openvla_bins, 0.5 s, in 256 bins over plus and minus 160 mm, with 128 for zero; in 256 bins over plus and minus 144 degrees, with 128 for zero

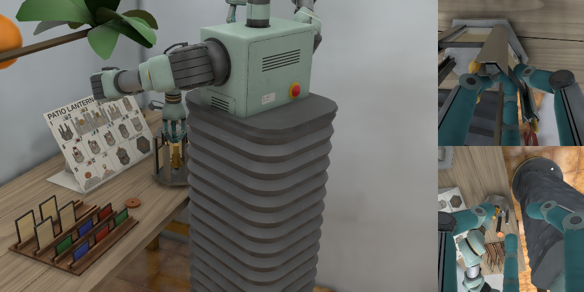R 69 -407 1670, -1 90 43, 40 40 -83, 44, tips 0 -30 147, 26 15 147, -26 15 146. L -164 -26 1757, -1 89 45, -15 -45 88, 1, tips 0 12 146, 5 -4 146, -6 -4 145. Base. Camera 854, 1 -90 -43

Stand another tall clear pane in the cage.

128 128 128 128 128 128 79 128 128 128 128 128 128 128 128 128 128 134 131 128 128 128 11 128 147 137 149 115 144 108 116 143 128 128 128
